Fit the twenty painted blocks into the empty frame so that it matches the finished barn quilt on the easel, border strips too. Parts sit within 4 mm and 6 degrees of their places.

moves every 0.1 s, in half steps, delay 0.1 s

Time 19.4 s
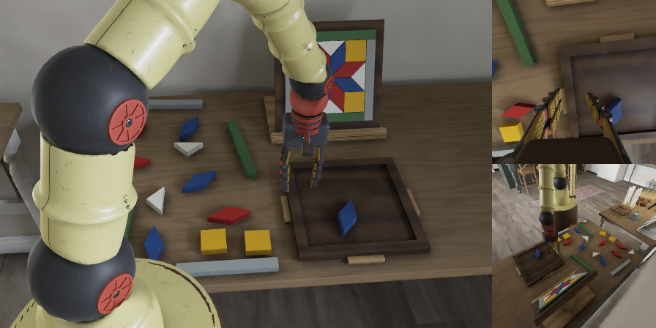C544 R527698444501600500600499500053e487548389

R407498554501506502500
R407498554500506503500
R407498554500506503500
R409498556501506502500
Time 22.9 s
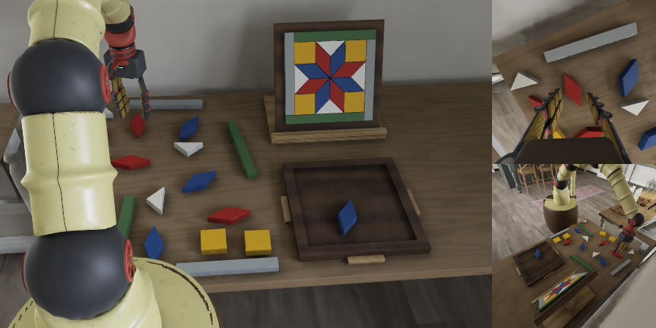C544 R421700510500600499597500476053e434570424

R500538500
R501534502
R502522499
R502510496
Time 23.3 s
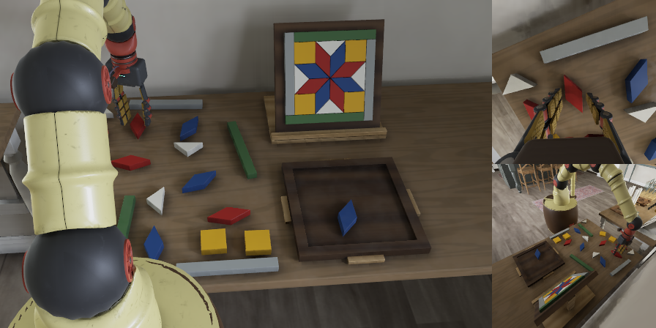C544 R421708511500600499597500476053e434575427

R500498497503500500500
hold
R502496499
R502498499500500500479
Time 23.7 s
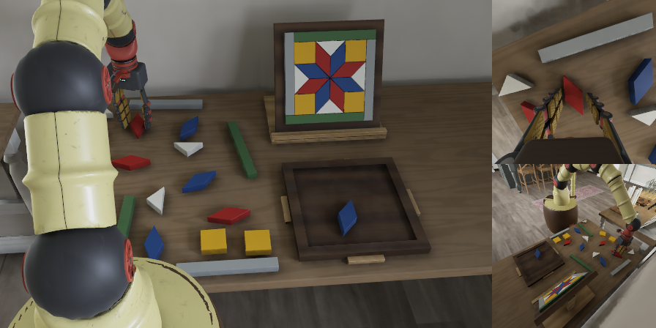C544 R421709511500600500597500476053e433575427

hold
hold
hold
R503496497
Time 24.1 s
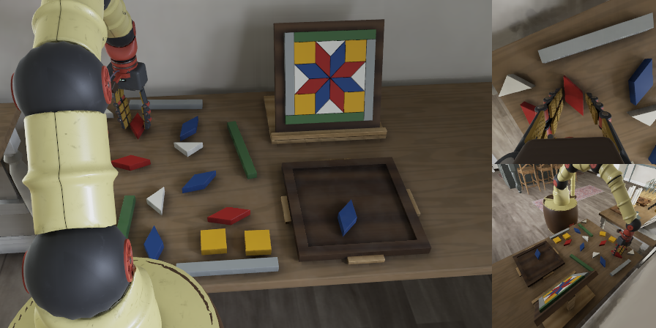C544 R421710511500600500597500476051e433575427

hold
hold
hold
R502494499500500500493
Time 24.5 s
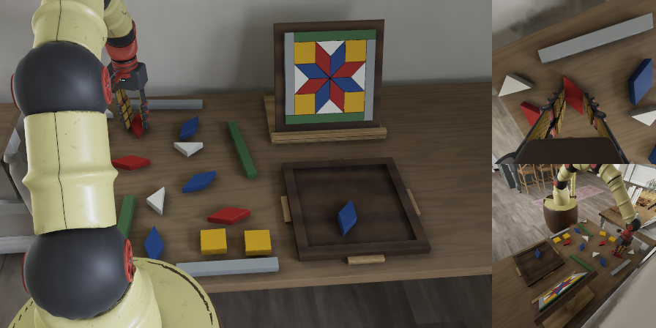C544 R421710511500600500597500476038e433575427

R502480499
R503462497
R505446496
R511442491500502500500
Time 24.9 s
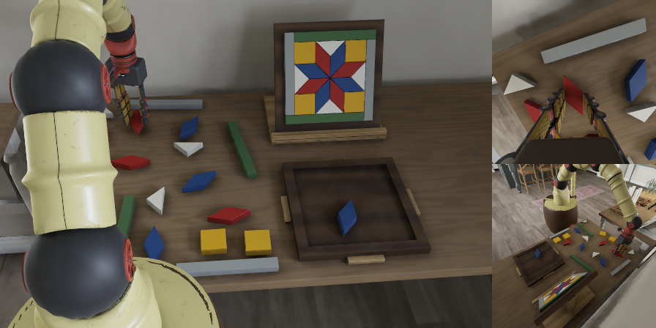C544 R421705511500600500597500476038e434573426

R528452480500508500500
R549468468498514501500
R569482458498520501500
R582490449500524500504
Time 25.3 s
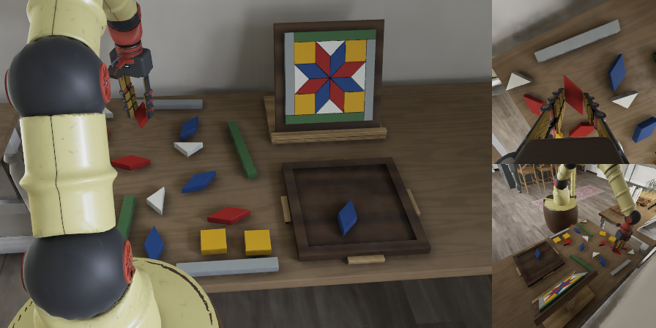C544 R428696506500600500595500469038e437565421

R589496441499524498500
R589496441499524498500
R590496443499526498500
R590498443499526498500
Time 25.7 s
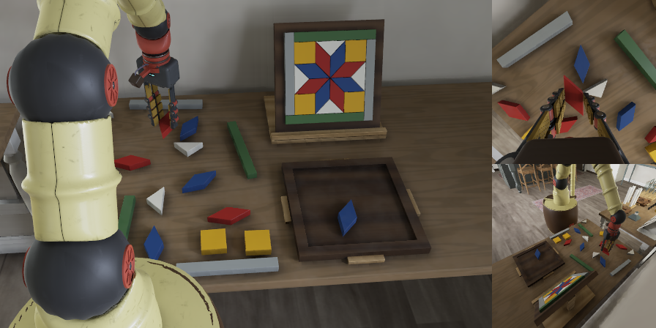C544 R447696494500600501588500452038e446557415

R589498441497524500500
R588496444500524500500
R588496444500524500500
R589498441499524498500
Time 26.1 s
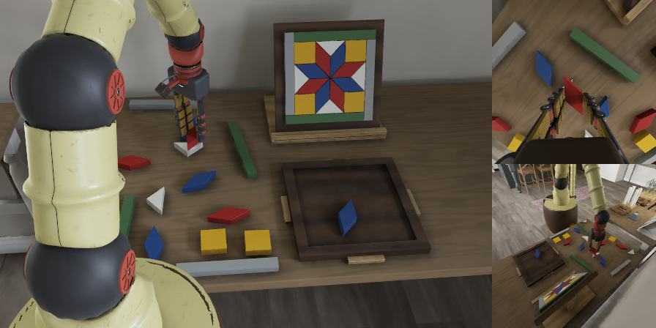C544 R466696483499600501577501436038e456552408

R589498441499524498500
R587496442499524498500
R587496442499524498500
R588496444499526498500
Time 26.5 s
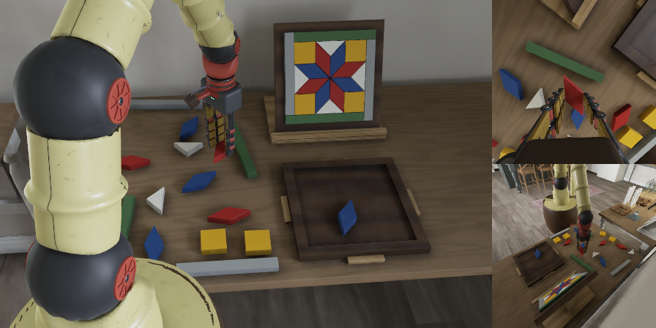C544 R486696470499600500564501423038e466549402

R587498442499526498500
R587496442499524498500
R587496442499524498500
R587496442499524498500
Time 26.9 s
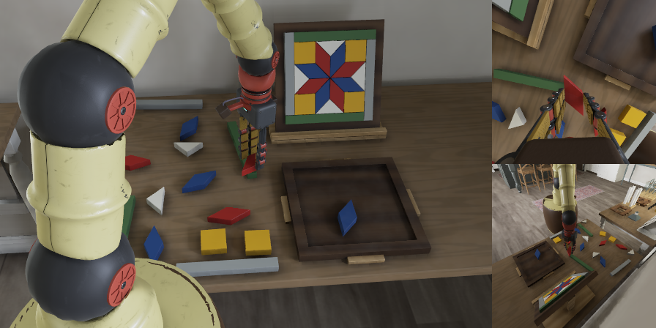C544 R505696458499600500549501413038e475547396

R584498442500524497500
R584498442500524497500
R586500444499524498500
R587502445499524498500
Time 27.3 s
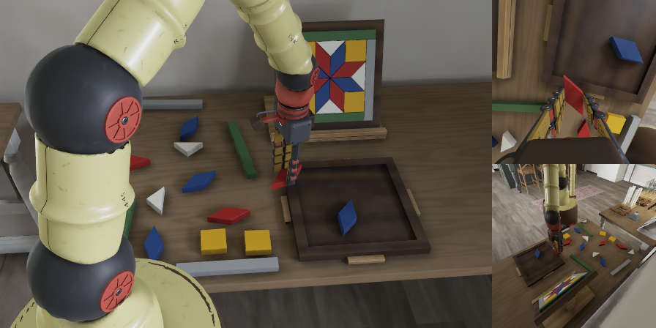C544 R524696446499600501532501405038e485547389

R584506445499526498500
R578508447499524498500
R563506457499520498500
R546502468499516498500
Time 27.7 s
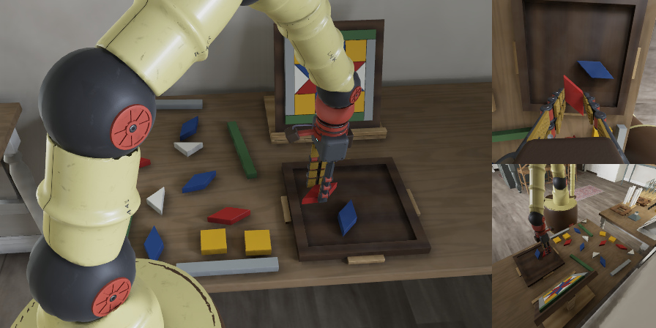C544 R542698435499600500514501401038e495549385

R526500481500510497500
R512498490500506497500
hold
hold
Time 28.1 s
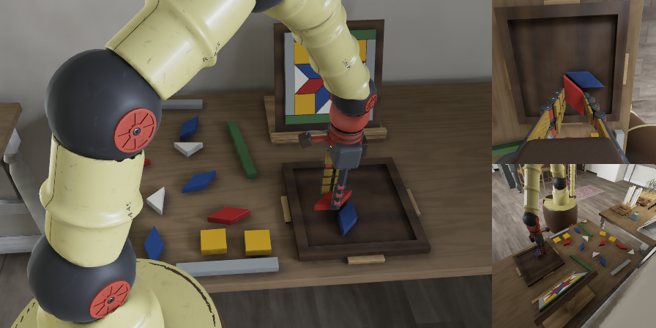C544 R547699431500600500507500400038e498550383

hold
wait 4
R496496498
R494496499
hold
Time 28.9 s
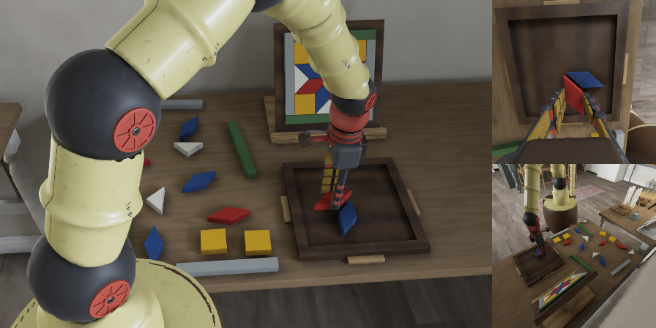C544 R547699432500600500507500400038e498550383

hold
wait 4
R499502498
R499510498499498498500
R499522498
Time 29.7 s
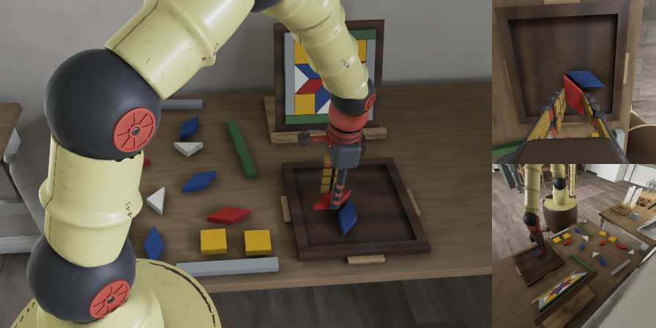C544 R547699432500600500507500400038e498550383

R499528498
R499522498
R500512497502500499500
R502502496
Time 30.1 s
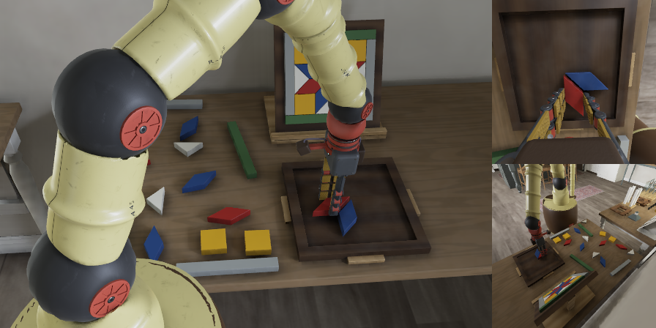C544 R547705432500600499508499400038e500553385

R501498494
R499498496
R500500497500500500510
R500498497500500500506
